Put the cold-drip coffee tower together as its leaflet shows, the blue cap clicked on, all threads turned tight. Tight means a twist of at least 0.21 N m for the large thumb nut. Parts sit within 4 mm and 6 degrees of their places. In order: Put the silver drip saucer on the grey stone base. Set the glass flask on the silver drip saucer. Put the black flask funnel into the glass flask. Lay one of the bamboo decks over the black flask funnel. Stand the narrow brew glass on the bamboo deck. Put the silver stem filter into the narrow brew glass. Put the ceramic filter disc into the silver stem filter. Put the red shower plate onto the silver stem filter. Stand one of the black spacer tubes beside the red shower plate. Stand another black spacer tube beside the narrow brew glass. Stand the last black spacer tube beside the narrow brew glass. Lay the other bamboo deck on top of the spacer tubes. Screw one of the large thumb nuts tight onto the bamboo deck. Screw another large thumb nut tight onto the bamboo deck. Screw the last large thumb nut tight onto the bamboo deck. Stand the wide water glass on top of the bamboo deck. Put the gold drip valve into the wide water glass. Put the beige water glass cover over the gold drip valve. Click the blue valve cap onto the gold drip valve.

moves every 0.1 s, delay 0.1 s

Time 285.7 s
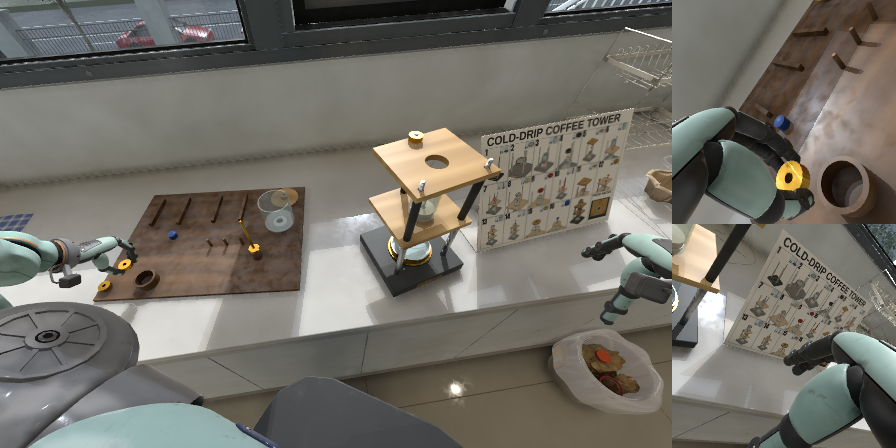C550 R589586288500600500539500592081t513490603i518589604m503590605e634546214 L375632332499600500476500403021t513479604i520445605m505444605e381527275 E522545

L547476508t501486497i499506499m500508498
L548477508500502499500
L547477507500503499500
L547477507499503499500
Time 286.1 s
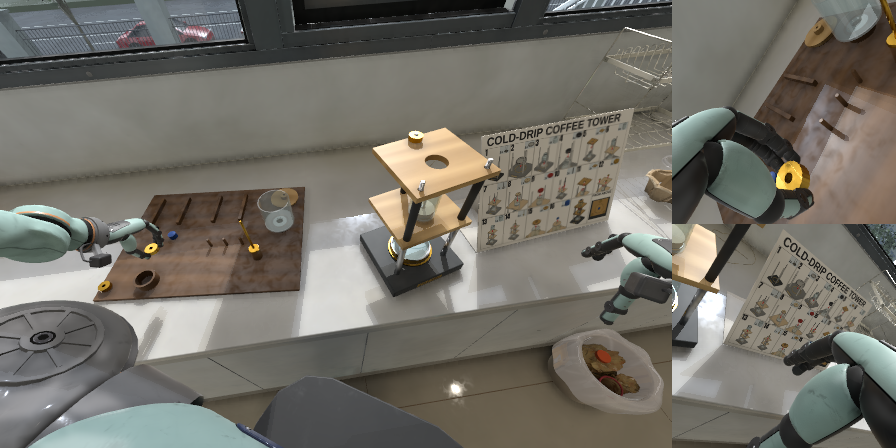C550 R589586288500600500539500592081t513490603i518589604m503590605e634546214 L393623335500600500473500404021t513478604i520445605m505444605e382521269 E522545

L547477507499503499500
L546477507e500502500
L546477508500502499500
L546477508500503499500
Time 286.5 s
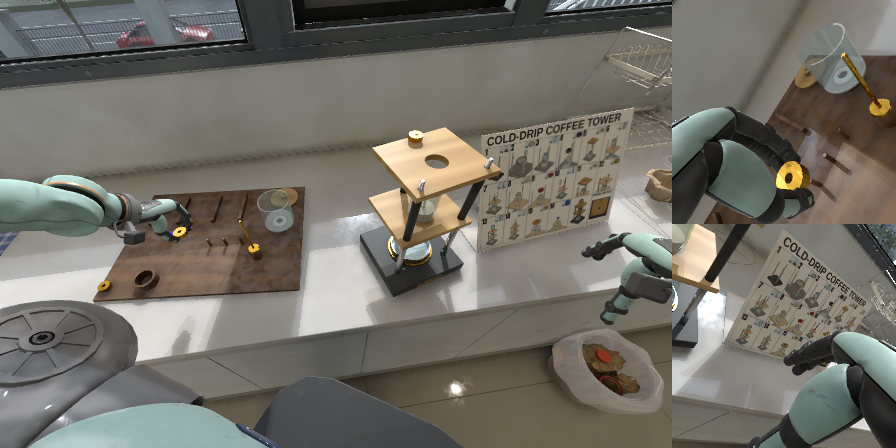C551 R589586288500600500539500592081t513490603i518589604m503590605e634546214 L416611339500600499470499405021t513478604i520445605m505444606e383519268 E522545

L545476508500503500500
L545476509501503500500
L546477509
L546476508500502499500
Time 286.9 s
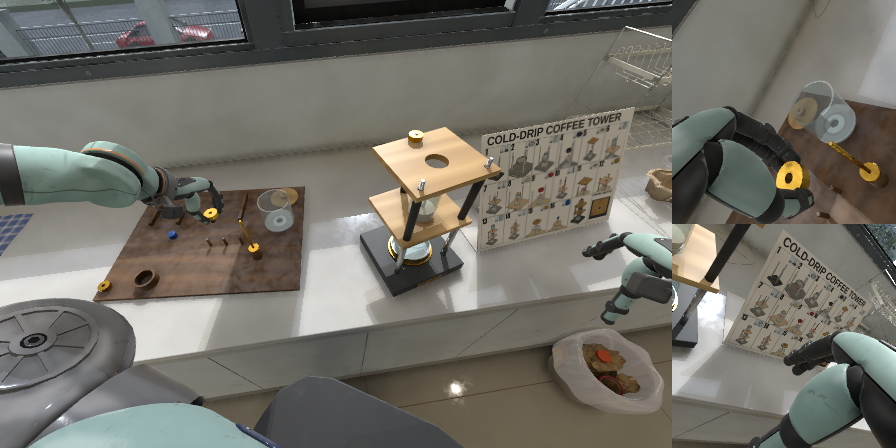C550 R589585288500600500539500592081t513490603i518589604m503590605e634546213 L436601343500600500466500406021t513478604i520445605m505444606e383522273 E522545

L545476508500503499500
L545476508500503500500
L545476508500502500500
L545476509501502499500
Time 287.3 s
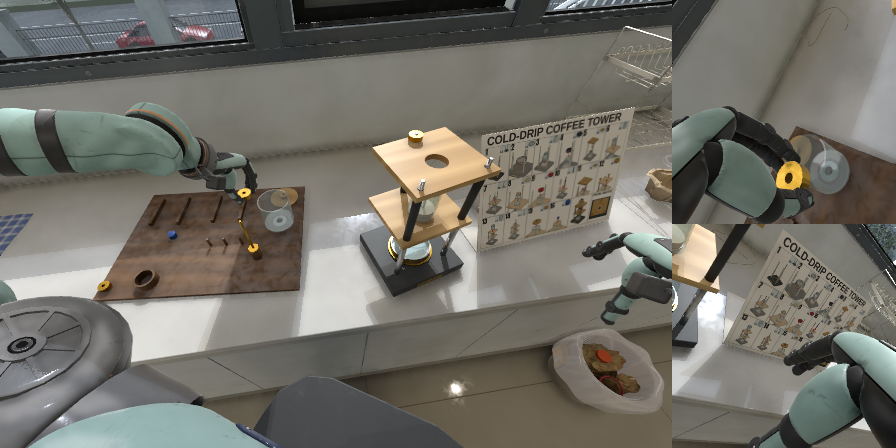C551 R589585287500600500539500592081t513490603i518589604m503590605e634546213 L457591346500600499463499407021t513478604i520445605m505444606e385528286 E522545

L545477508501503500500e521512540
L546478507500503500500
L548479505
L548480503501502499500
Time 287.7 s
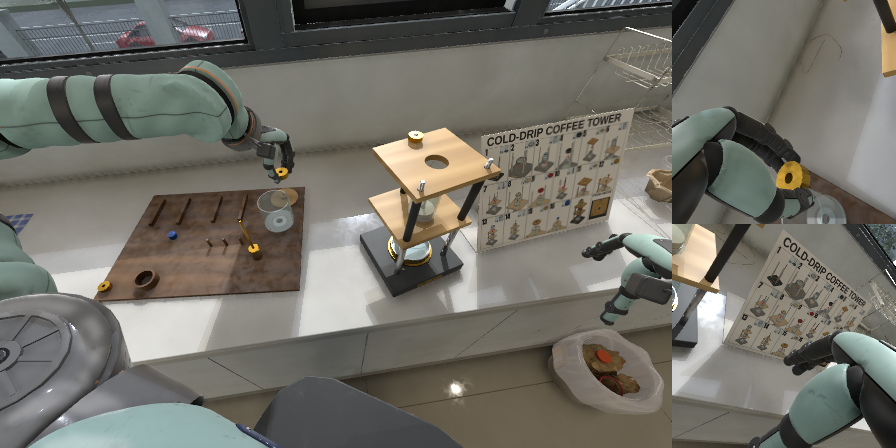C550 R589586287500600500539500592081t513490603i518589604m503590605e634546213 L475583350500600499460499409021t513478604i520445605m505444606e395534304 E522545

L548481502501503500500
L548483500500503500500
L549485498501503499500
L549486497501503499500
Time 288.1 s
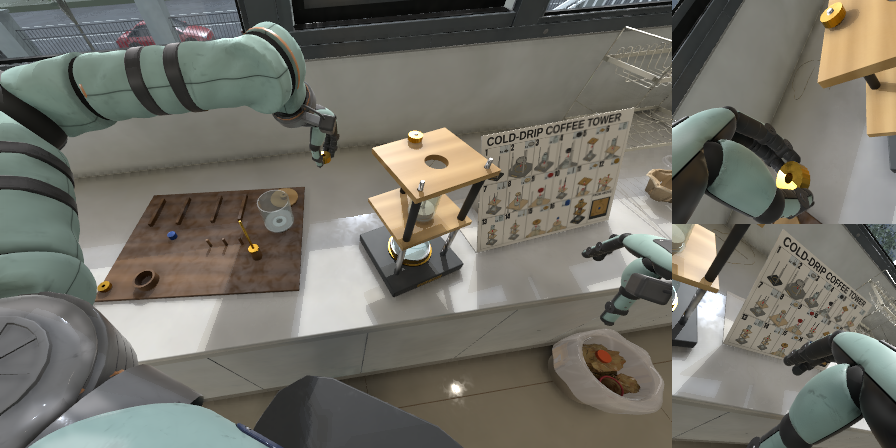C551 R589586287500600500539500592081t513490603i518589604m503590605e633546213 L499575351500600499456499410021t513478604i520445605m505444606e412535319 E522545

L549488496
L550489494501502500500
L550491492501503500500
L550492491500503499500
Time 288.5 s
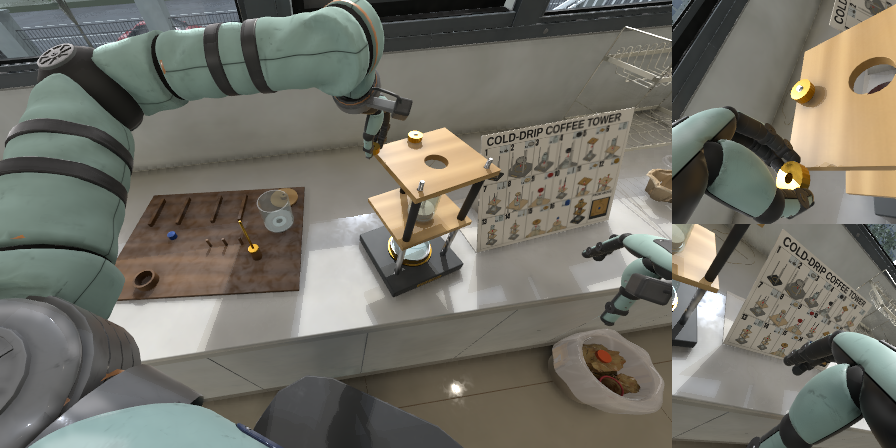C551 R589586287500600500539500592081t513490603i518589604m503590605e633546213 L521570348499600499453499412021t513478604i520445605m505444606e433534327 E522545

L549492491500503499500
L549493491
L549493491501502499500
L549493491501503499500
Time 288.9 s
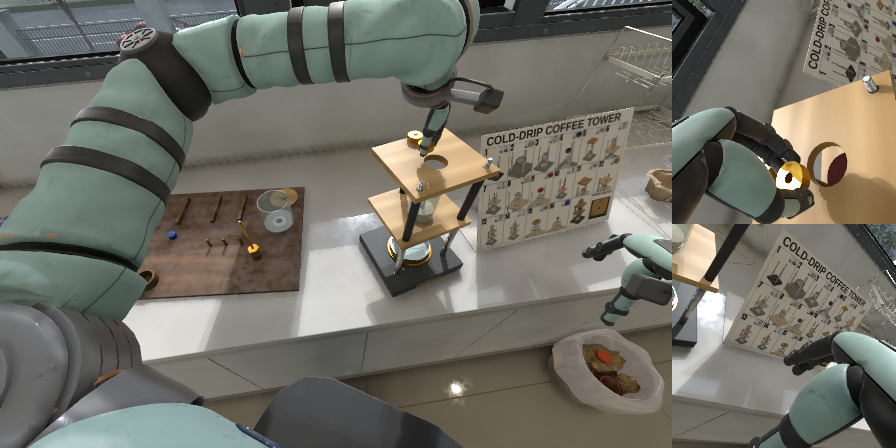C551 R589586287500600500539500592081t513490603i518589604m503590605e633546213 L544567344499600499450499414021t513478604i520445605m505444606e455531328 E522545

L546494492501503498500
L541494493501502498500
L530495495
L518496497500501499500
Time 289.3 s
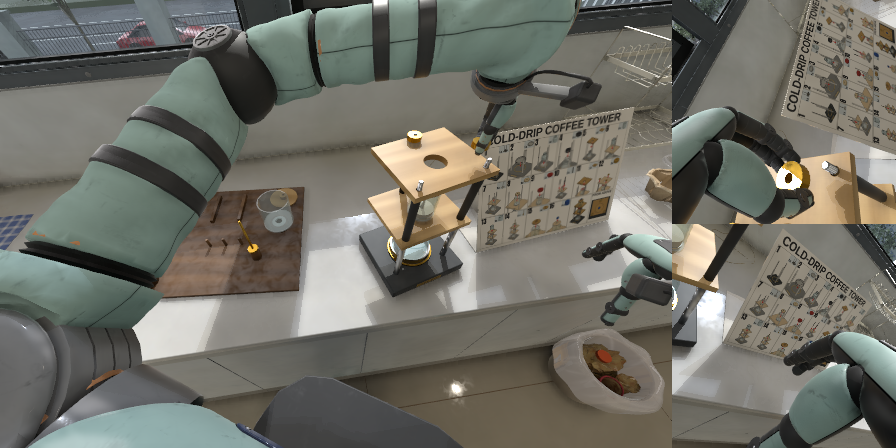C550 R588586287500600500539500592081t513490603i518589604m503590605e633546213 L564565341499600499447499415021t513478604i520445605m505444606e474531324 E522545

L507497499
L501498499
hold
hold
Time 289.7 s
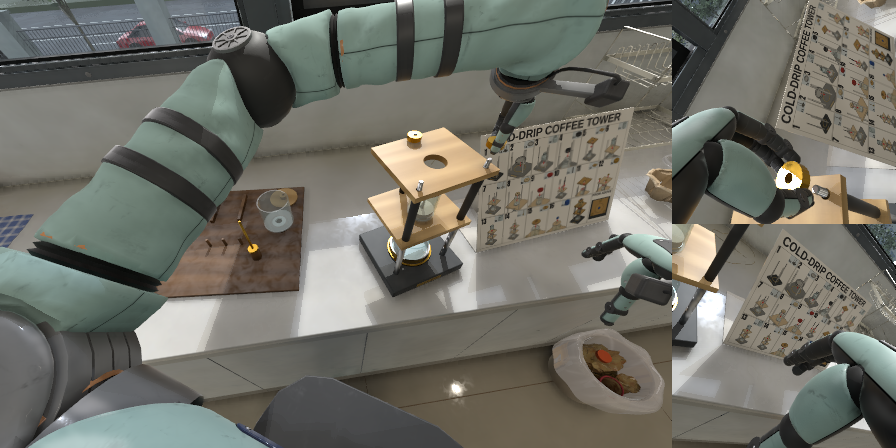C550 R588586287500600500539500592081t513490603i518589604m503590605e633546213 L567565340500600499446499416021t513478604i520445605m505444606e480531322 E522545

L498498500
hold
L497498500
L496498500
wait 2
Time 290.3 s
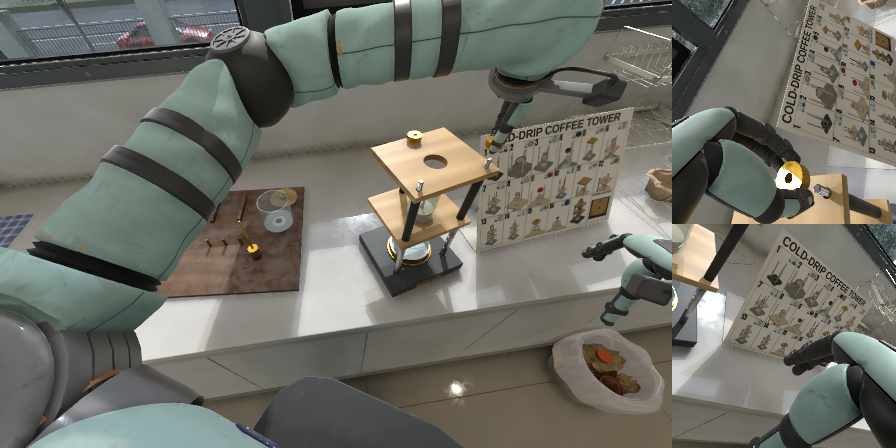C550 R588586287500600500539500592081t513490603i518589604m503590605e633546213 L567565340500600499446499416021t513478604i520445605m505444606e479531322 E522545

hold
L499499497503500501500
L500500495505500502500t500487496m500508496
hold
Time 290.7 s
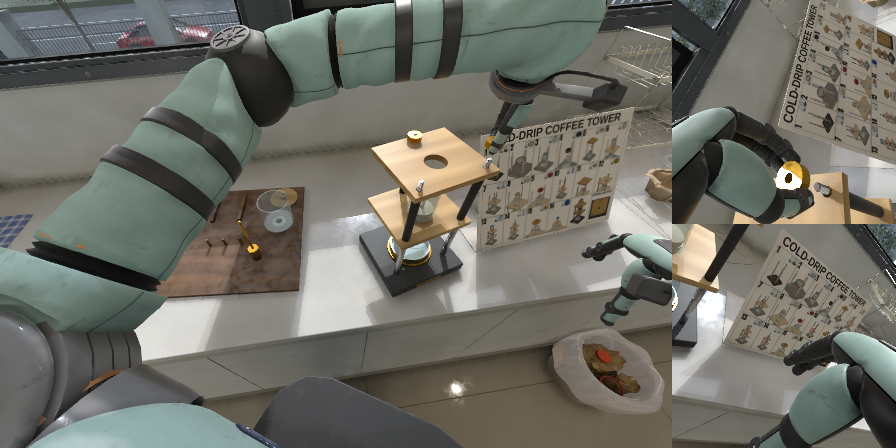C551 R588586287500600500539500592081t513490603i518589604m503590605e633546213 L567565340499600502446501416021t513478604i520445605m505444606e480531322 E522545

hold
hold
hold
L499498499
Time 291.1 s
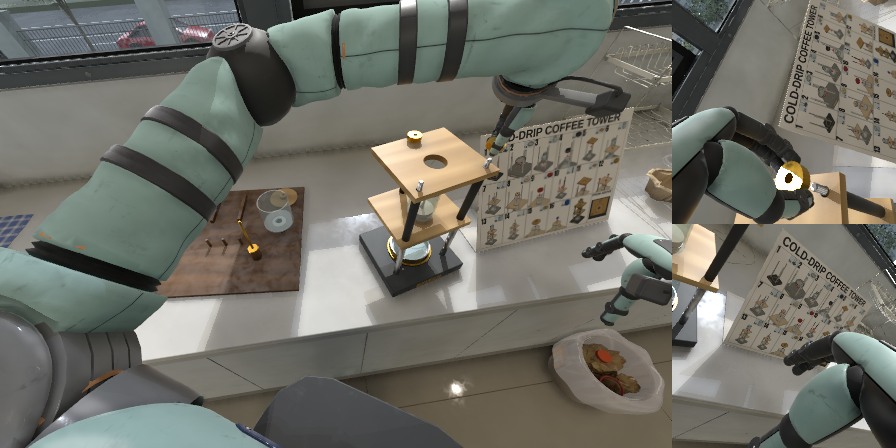C550 R588586287500600500539500592081t513490603i518589604m503590605e633546213 L567565340498600504446502416021t512479604i520446605m505445605e480530322 E522545

L499498499499500499500
L499498499497500497500
L498499499496500496500
hold
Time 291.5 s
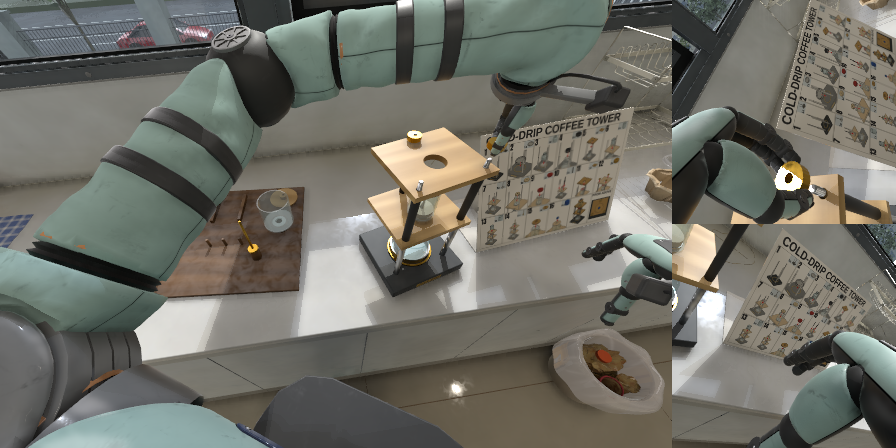C550 R588586287500600500539500592081t513490603i518589604m503590605e633546213 L567565339501600500446501416021t512479604i520446605m505445605e480531322 E522545

hold
hold
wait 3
L498499499
L498499498
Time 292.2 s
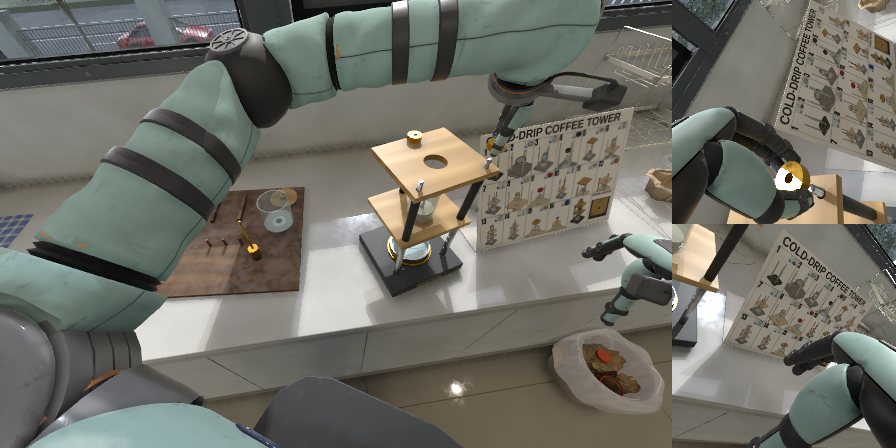C550 R588586287500600500539500592081t513490603i518589604m503590605e633546213 L567565339502600499446501416021t512479604i520446605m505445605e479531323 E522545

hold
L499498499
hold
hold
L498502500
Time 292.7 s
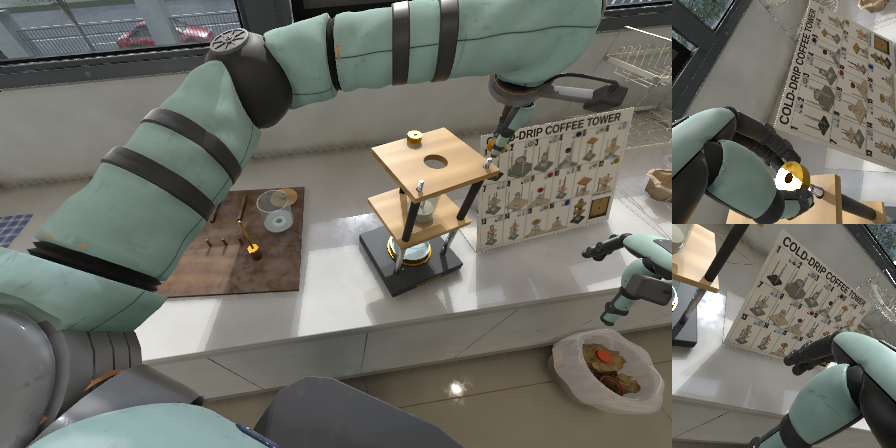C550 R588586287500600500539500592081t513490603i518589604m503590605e633546213 L568565339502600499446501416021t512479604i520446605m505445605e479531323 E522545

L498506500
L498507500
L499506500
L499505499
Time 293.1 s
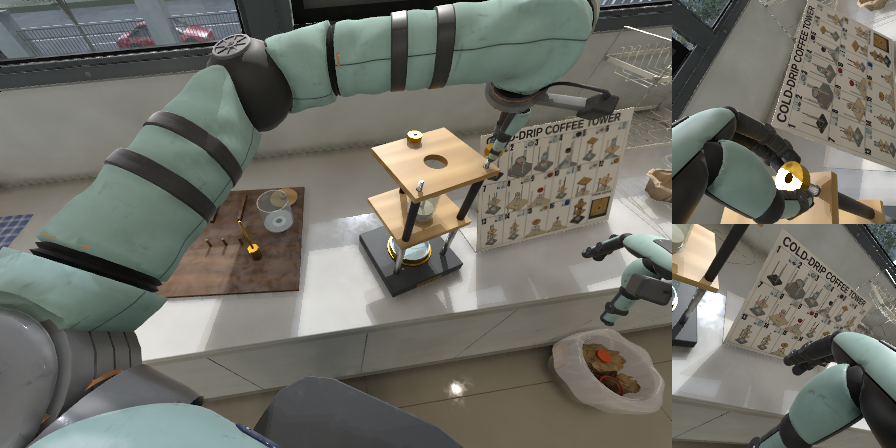C550 R588586287500600500539500592081t513490603i518589604m503590605e633546213 L567568339502600499446500416021t512479604i520446605m505445605e479533323 E522545

L498504499
L498503499
L498504499
L499505500
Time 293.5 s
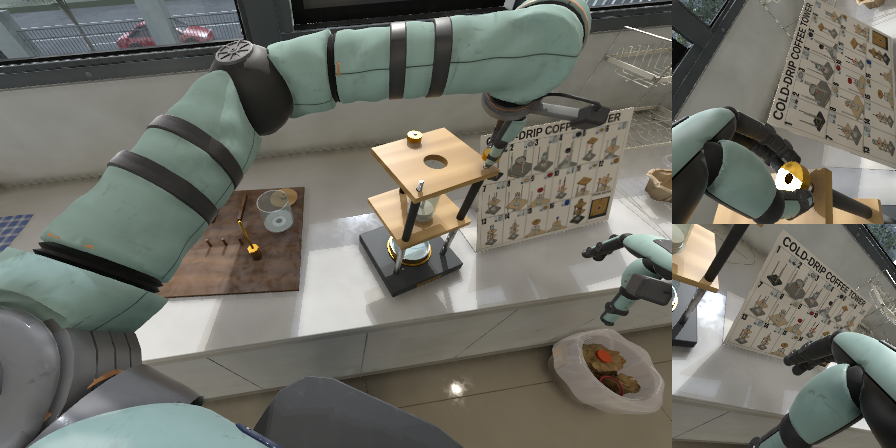C550 R588586287500600500539500592081t513490603i518589604m503590605e633546213 L567571339502600499446501416021t512479604i520446605m505445605e479534323 E522545

L499504500
L498502499
Lt501485496i500505498m500506498
hold
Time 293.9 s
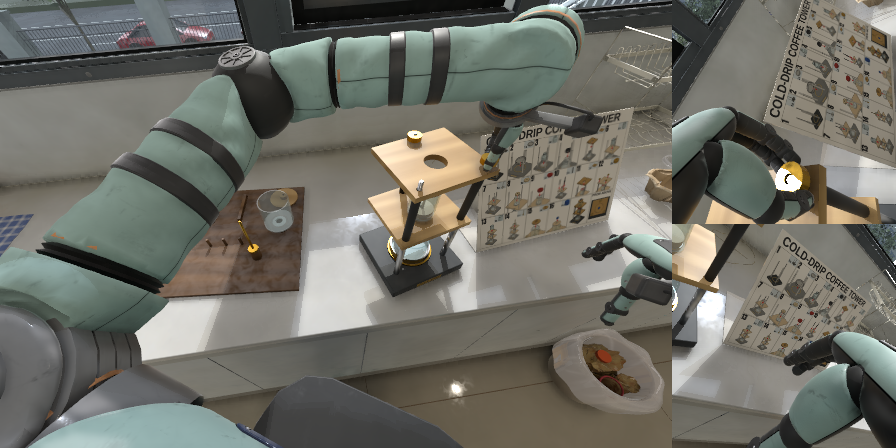C550 R589586287500600500539500592081t513490603i518589604m503590605e633546213 L568573339502600500446501416021t512479604i520446605m505445604e479535324 E522545

hold
L498499500500511501500
L498499500500524502500
L498500500500538501500
L498500500500549500500
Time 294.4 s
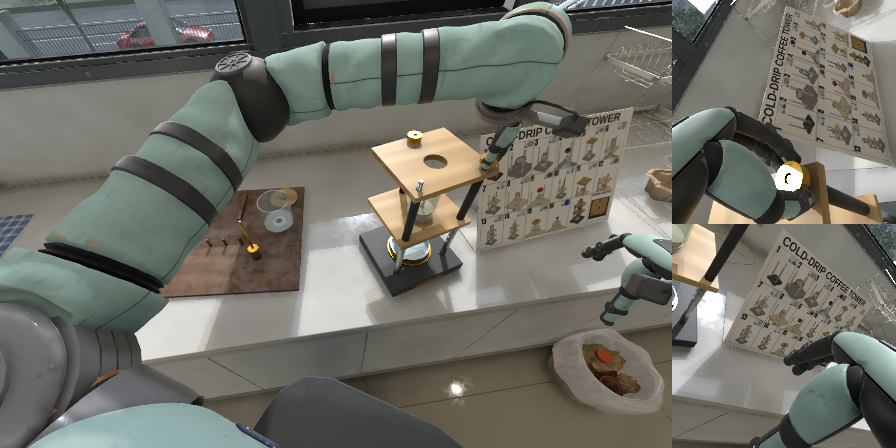C550 R588586287500600500539500592081t513490603i518589604m503590605e633546213 L567573339500600499432500427021t513479604i520446605m505445605e477538325 E522545

L498499500500554499500
L498499501500551498500
L498497501500532498500
L499496500500511499500
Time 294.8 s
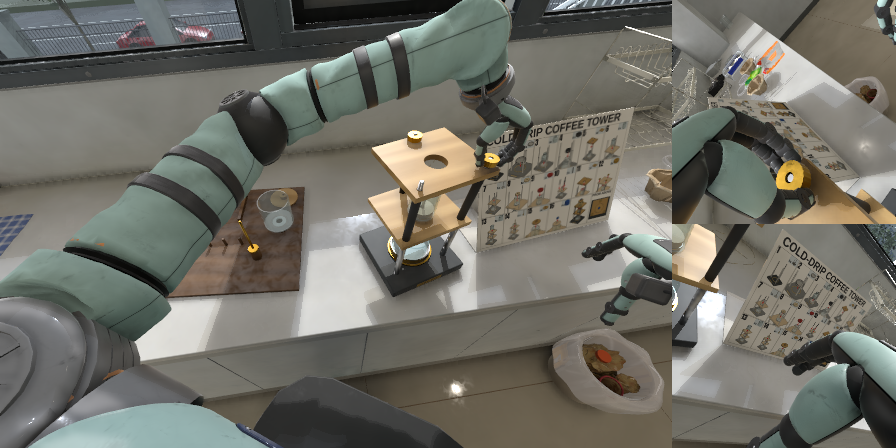C550 R589586287500600500539500592081t513490603i518589604m503590605e633546213 L567573339500600499400500494021t514479604i521446605m505445605e475548327 E522545

L499496500
Lt498486496
hold
hold
L504498506500498500500t499493498i499503499m500503499
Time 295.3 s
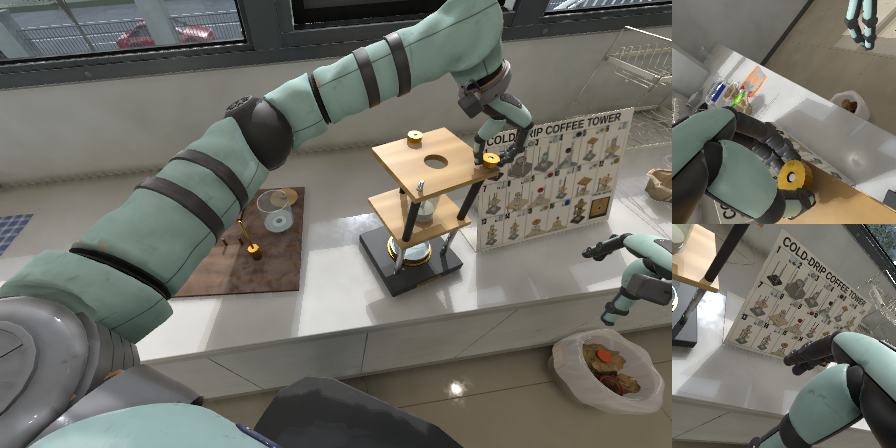C550 R589586287500600500539500592081t513490603i518589604m503590605e633546213 L567572339500600499400500504021t514479604i521445605m505445605e476549326 E522545

L510499511500497500500t501500500i500499500m500501500
L513500509500496500500t501499500m500496501
L515499505501495500500t501499500i501497501m500495501
L514499499501495500500t502499499i500497500m500495500
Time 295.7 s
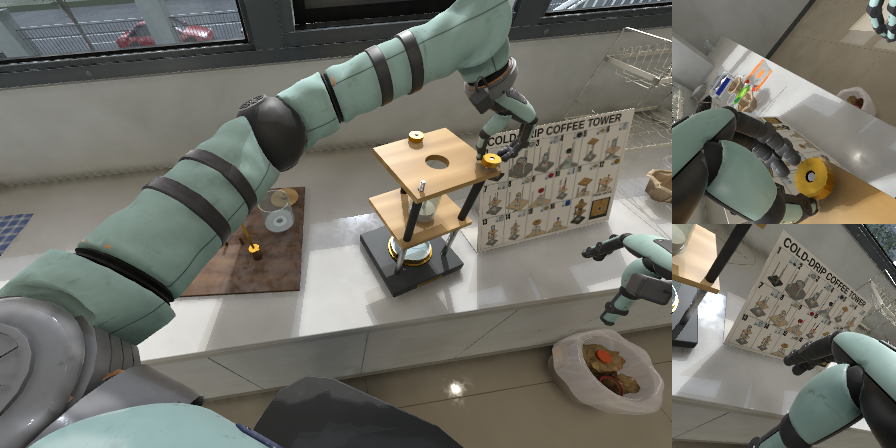C551 R589586287500600500539500592081t513490603i518589604m503590605e634546213 L572573343500600499400500499027t512485605i521445605m505445604e481548324 E522545

L511498495500496499500i500496500m500496500
L508497493500496499500t503504500i500491500m500492500
L505497492500495499500t503505501m500493501
L503497491500495500500t505505501
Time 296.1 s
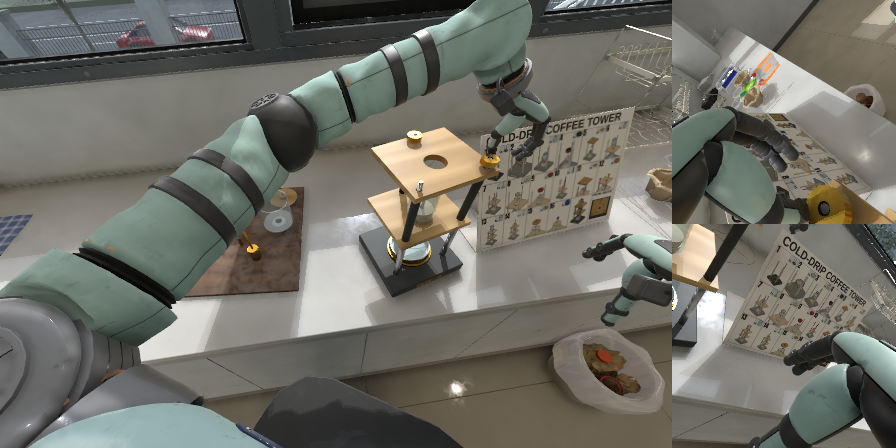C551 R588586287500600500539500592081t513490603i518589604m503590605e633545212 L576573342500600499400500493035t509486604i521439605m505439605e484547322 E522545

L501497489500495500500t508504501i499497500m500497500
L498497488501495500500t510505501i499499500
L493497488500495500500t513507501m500499500
L489498491500495500500t512511501
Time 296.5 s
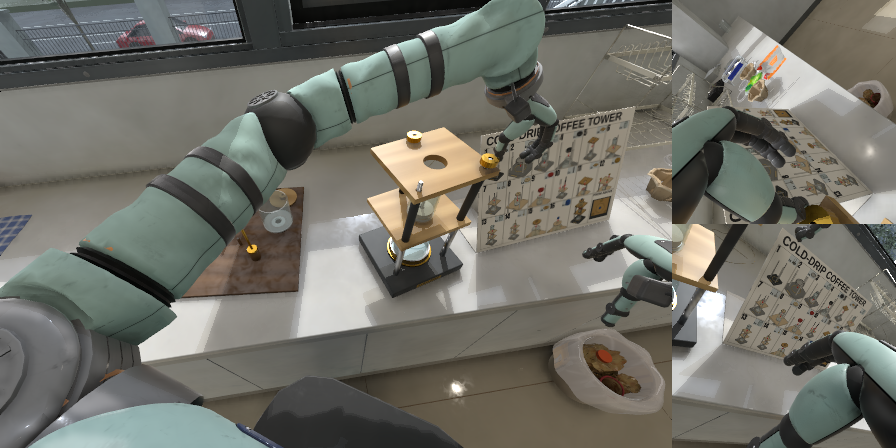C551 R588586287499600500539500592081t513490603i518589604m503590605e632545212 L576573339500600500401500486033t509480604i520435605m505434605e483546322 E522545

L486499495500495500500t509515501
L485499500500495499500t503515500
L487500504500495500500t500511500
L491500506499496500500t495501500
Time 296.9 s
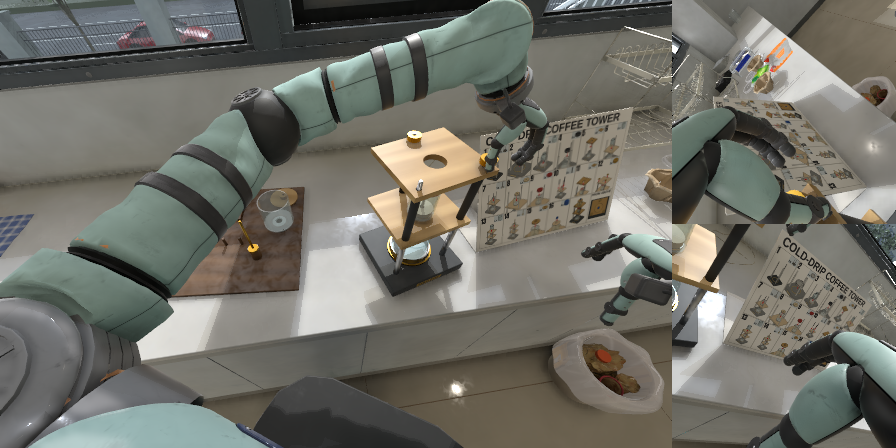C550 R588586287500600500539500592081t513490603i518589604m503590605e633546214 L572573339501600500402501479046t520493604i520435605m505434605e479546325 E522545

L494499506499496500500t493494500
L497498507500496500500
L499498508501496500500t495493500
L501498508500495500500t495491500
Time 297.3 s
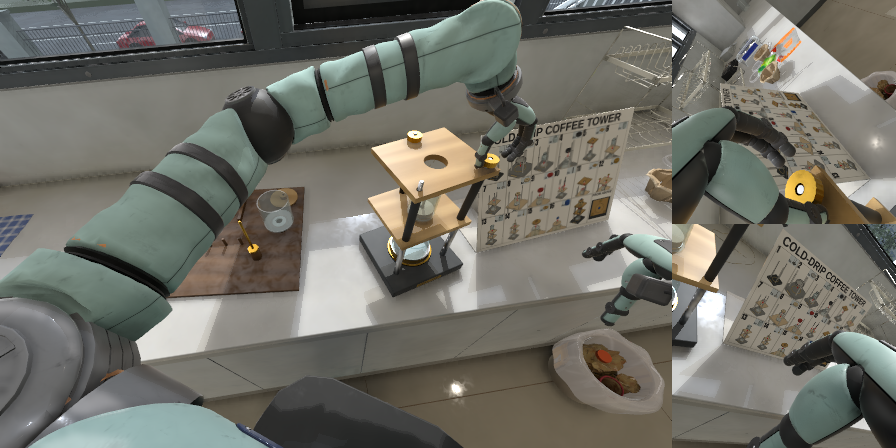C550 R589586287500600500539500592081t513490603i518589604m503590605e633546213 L570573342500600499404500473047t516494604i520435605m505434605e477546326 E522545

L505498508500495500500t496489500
L508498507500496500500t498488499
L510499503500496500500t500487499
L510498498501496500500t503489499
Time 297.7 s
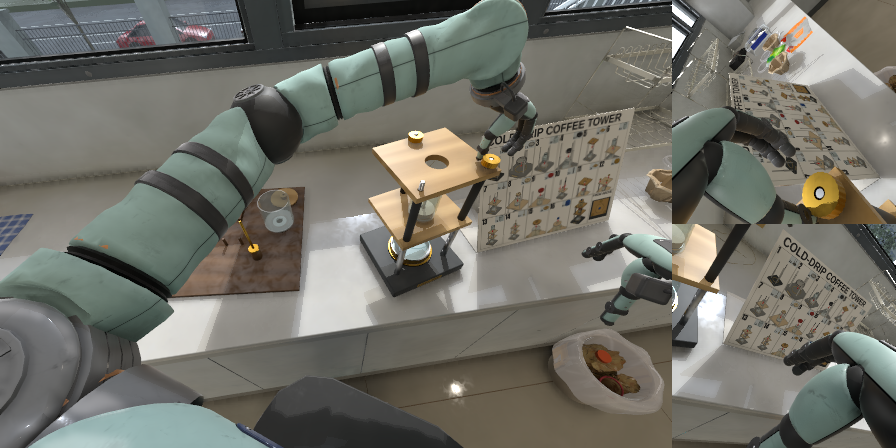C551 R589586287500600500539500592081t513490603i518589604m503590605e633546213 L573573345500600499406500466041t509488604i520435605m505434605e480545324 E522545

L508497494501496500500t504493500
L504498493500496500500t504498500
L501499492500495499500t505502501
L498499491500495499500t505505501
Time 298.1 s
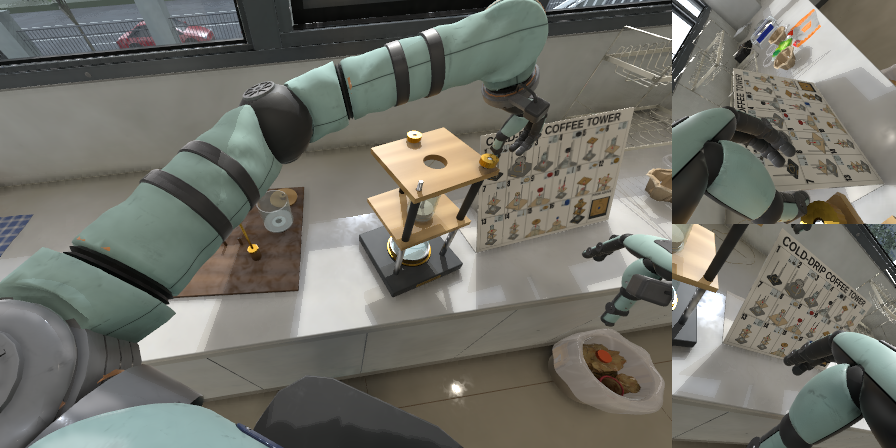C550 R588586287500600500539500592081t513490603i518589604m503590605e633546213 L576573344500600499408500460031t510478603i520435605m505434605e483544323 E522545

L496499490500496500500t505509502
L493499491500496500500t505512502
L489499492500496500500t503515502
L486500495500495500500t500517501
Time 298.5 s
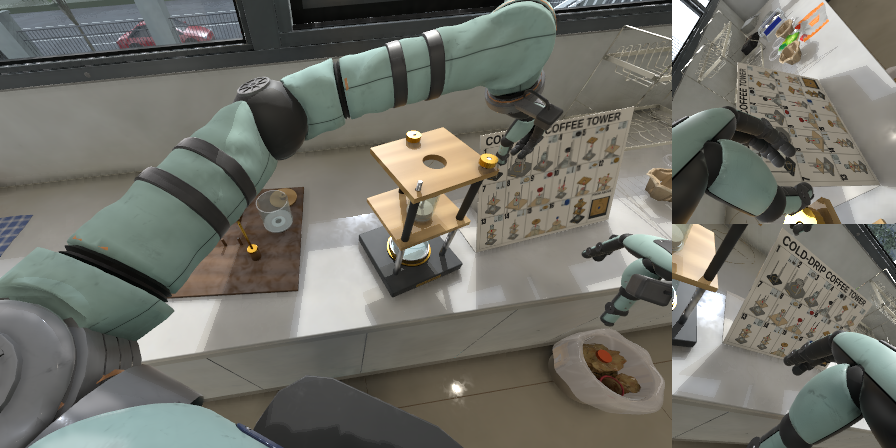C551 R588586287499600500539500592081t513490603i518589604m503590605e632546213 L575573340500600499411500454029t517476603i520435605m505434605e481543323 E522545

L485500500500495500500t497518501
L487499504500496500500t494514500
L490499507500496500500t493509500
L494499507500496500500t494503499
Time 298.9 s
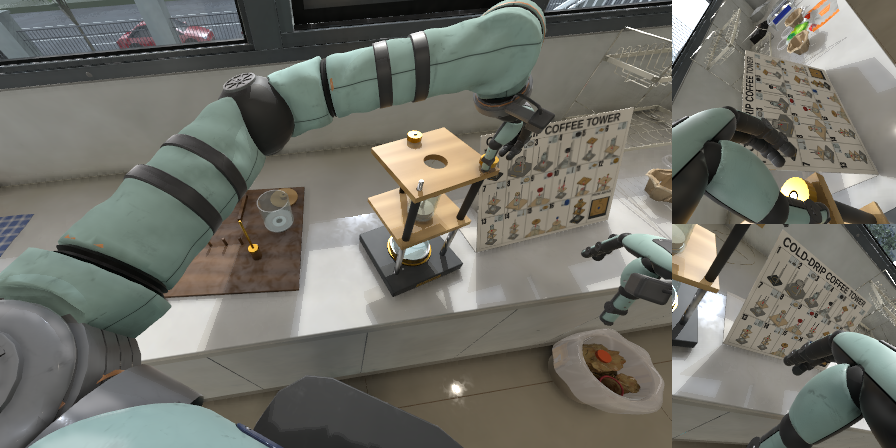C550 R588586287500600500539500592081t513490603i518589604m503590605e633546214 L570573341500600499415500448048t516494605i520435605m505434605e478542325 E522545

L497499507500496500500t497495500
L500498507500496500500t500492500
L502498507500496500500t501491500
L504498507501496500500t502490500
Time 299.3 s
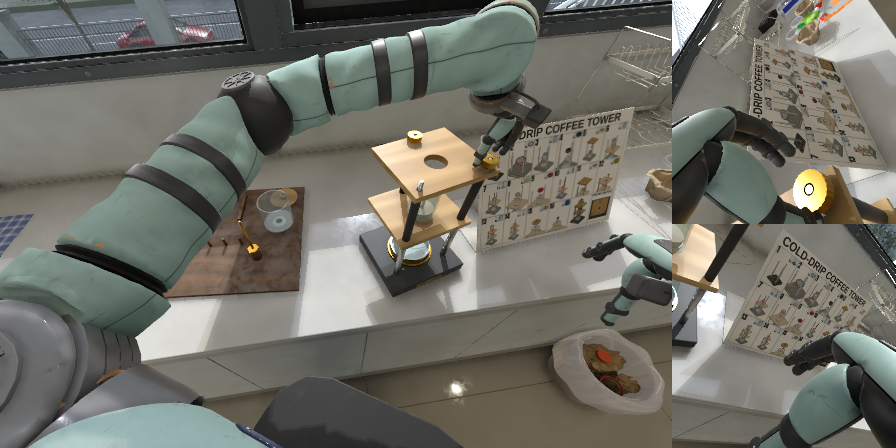C550 R589586287500600500539500592081t513490603i518589604m503590605e633546213 L570573344500600499418499443049t511496604i520435605m505434605e477542325 E522545

L507498506501496499500t502488500
L509499503500495499500t504487500
L510499499500495500500t506487500
L508498494500496500500t507491500
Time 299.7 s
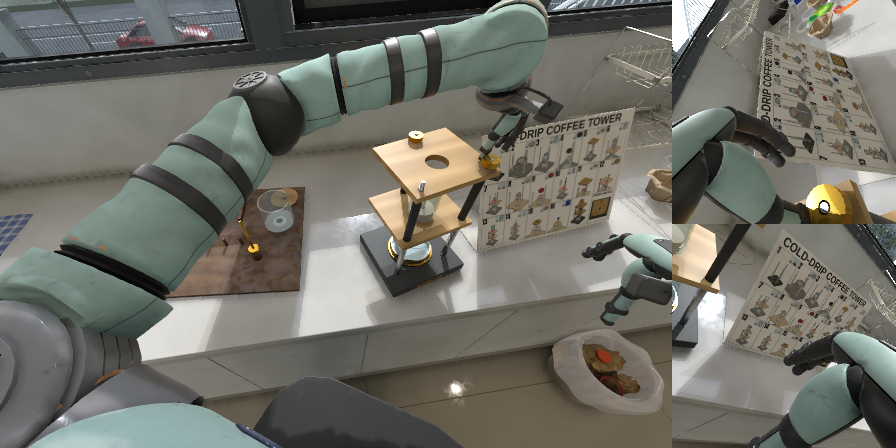C551 R589586287500600500539500592081t513490603i518589604m503590605e633546213 L573573347500600499422500438040t508487604i520435605m505434605e481541323 E522545

L506498491500496500500t507495500
L502499490501495500500t507500500
L498499490501495500500t505504500e500496499
L494499490500496499500t503507501e497494501
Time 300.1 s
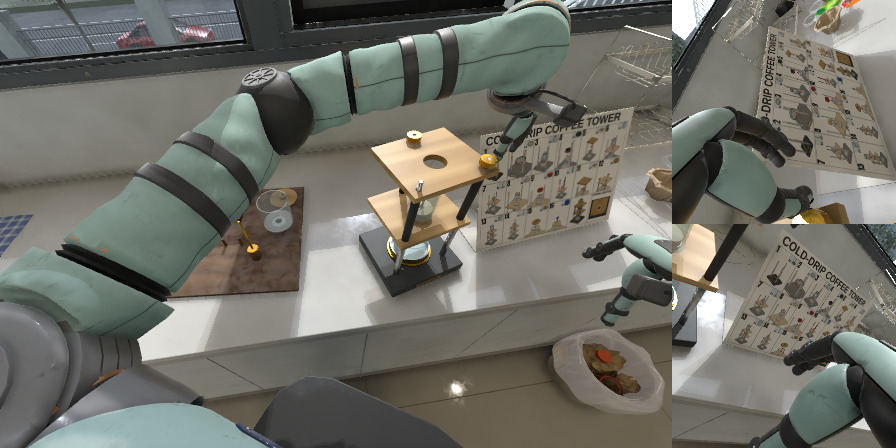C551 R588586287499600500539500592081t513490603i518589604m503590605e633545213 L575573344500600500426500432030t514476603i520435605m505434605e483540322 E522545

L491499492500496499500t501510501e495495502
L489499493500496500500t499513501e494497502
L487500495500496500500t496515501e494499503
L487499499500496500500t494514501e494500503
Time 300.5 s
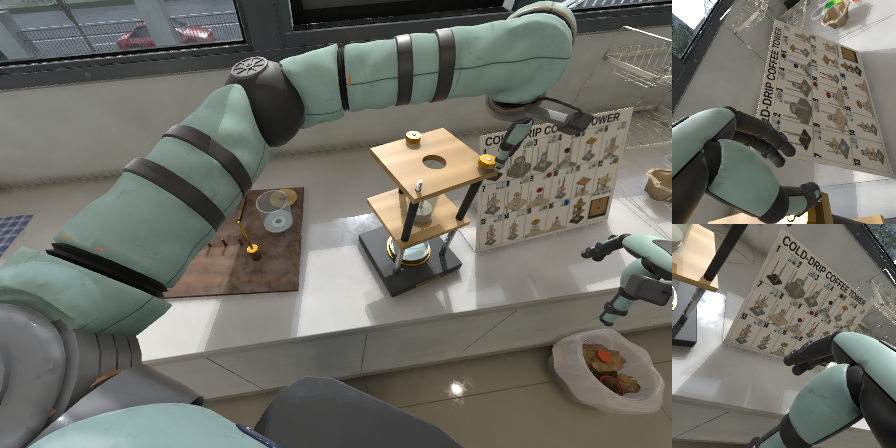C550 R588586287499600500539500592081t513490603i518589604m503590605e632546213 L572573341501600500431500428034t520481604i520435605m505434605e481538323 E522545

L487499503500496500500t492511501
L489499507500495500500t491507500
L493499509500496501500t492501500
L497499509500496501500t494497500
